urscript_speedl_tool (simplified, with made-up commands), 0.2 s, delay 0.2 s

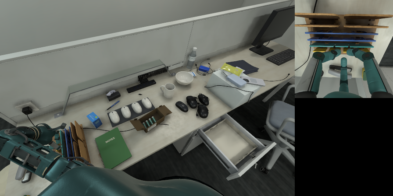R -462 640 236, 0 100 0, -1 0 -100, 19, tips 0 -18 153, 15 9 153, -15 9 152. Base. Head 41 49. Camera 1511, 0 76 65, 100 0 0

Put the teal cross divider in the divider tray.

speedl(in_tool([-0.012, -0.016, 0.145, 0.01, 0.02, 0.03]), a=5)
rq_move(222)
set_thumb([0.000, 0.000, 0.000])
set_index([0.000, 0.000, 0.000])
set_middle([0.000, 0.000, 0.000])
set_base([0.000, 0.000, 0.00])
set_head([0.00, 0.00])
